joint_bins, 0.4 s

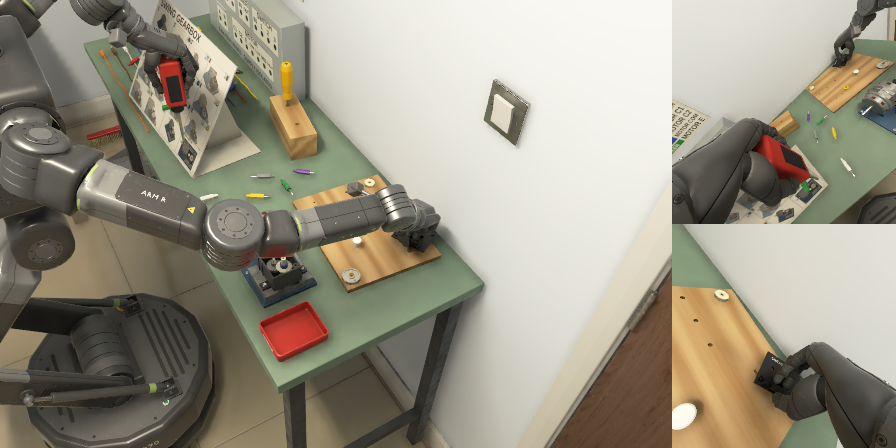R joints 68 43 -63 42 94 -47 -37, 656 -423 36, 6 2 -100, 93 37 6, 11, tips 15 32 124, 24 58 126, 6 59 125, -10 41 57, -22 41 51. L joints 117 21 -85 132 80 -92 101, 321 0 284, 0 1 -100, -98 17 0, 36, tips 15 -20 124, 21 -70 125, 4 -71 125, -13 -68 121, -27 -67 109. Torso joints 287. Base. Camera 47 -1082 992, 37 58 -72, 86 -51 3

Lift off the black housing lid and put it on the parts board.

128 128 128 128 128 128 128 48 128 129 128 127 127 128 128 128 128 128 128 131 128 127 131 128 128 128 128 128 128 128 55 128 128 128 128 128 128 128 128 128 128 128 128 128 128 128 128 128 128 128
